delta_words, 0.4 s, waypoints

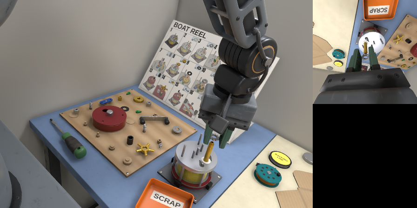R 172 307 399, 0 100 0, -97 -1 24, 22. Base. Camera 455, 8 52 85, 99 -15 0

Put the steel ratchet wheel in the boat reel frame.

R down 11 tipaway 0 close 4 B500500500
